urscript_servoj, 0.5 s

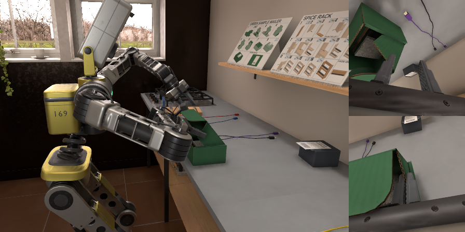R joints 71 36 -90 132 6 -96 93, 469 -92 134, 91 -1 -42, -2 -100 -3, 2. L joints 127 49 -120 125 72 -54 22, 477 144 197, 61 -19 -77, 72 53 44, 45. Torso joints 348. Base. Camera 141 -1064 511, 20 94 -28, 98 -21 1
servoj([1.2460, 0.6208, -1.5790, 2.2964, 0.1057, -1.6805, 1.6246]) # right
rq_move(250) # right
servoj([2.2162, 0.8560, -2.1022, 2.1760, 1.2570, -0.9456, 0.3893]) # left
rq_move(151) # left
set_torso([0.348])
set_base([0.000, 0.000, 0.0000])

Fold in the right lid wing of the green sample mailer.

servoj([1.2445, 0.6242, -1.5722, 2.2929, 0.1274, -1.6750, 1.6254]) # right
rq_move(255) # right
servoj([2.1688, 0.6146, -2.0233, 1.7761, 1.7201, -1.0904, -0.8709]) # left
rq_move(123) # left
set_base([0.000, 0.000, -0.0001])
